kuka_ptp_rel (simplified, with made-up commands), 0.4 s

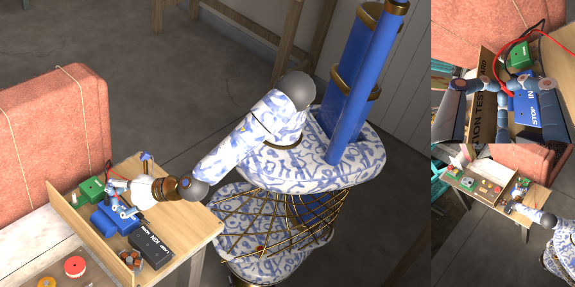R joints -63 48 -36 96 -56 37 -73, 631 183 826, 71 -47 -52, -55 10 -83, 11, tips 0 -13 131, 14 7 131, -11 5 131. Torso joints 390. Camera 704 959 1787, -29 -66 -70, -95 30 11

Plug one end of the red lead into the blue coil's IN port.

PTP_REL {A1 -2.56, A2 7.24, A3 -2.93, A4 -1.81, A5 -3.71, A6 0.91, A7 6.21}
GRIP(0.0)
SET_thumb({thumb_x 0.0, thumb_y -0.4, thumb_z 1.2})
SET_index({index_x 1.1, index_y 0.5, index_z 0.2})
SET_middle({middle_x -2.4, middle_y 1.2, middle_z 1.0})
